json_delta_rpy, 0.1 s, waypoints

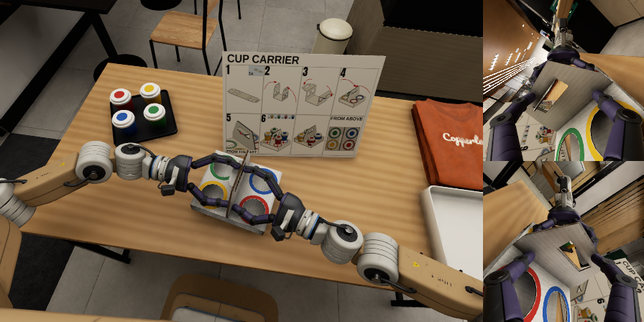R 407 -7 134, 33 93 -14, 59 -9 80, 91, tips 0 -55 146, 0 53 146. L 412 27 135, 4 -99 -13, -59 8 -80, 91, tips 0 54 146, 0 -53 146. Base. Camera 179 -38 678, 49 8 -87, 22 -97 3

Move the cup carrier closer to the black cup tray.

{"right": {"position": {"x": -22.6, "y": -35.9, "z": 20.0}, "rotation": {"roll": 0.1, "pitch": 0.2, "yaw": 5.6}, "grip": 0.70, "thumb": {"thumb_x": 0.0, "thumb_y": -0.1, "thumb_z": 0.4}, "index": {"index_x": 0.0, "index_y": -1.4, "index_z": 0.2}}, "left": {"position": {"x": -30.1, "y": -47.9, "z": 20.0}, "rotation": {"roll": 0.0, "pitch": 0.1, "yaw": 4.7}, "grip": 0.71, "thumb": {"thumb_x": 0.0, "thumb_y": 0.1, "thumb_z": 0.1}, "index": {"index_x": 0.0, "index_y": 1.8, "index_z": 1.0}}, "base": {"forward": 0.6, "left": -0.6, "turn_left": 0.0}}
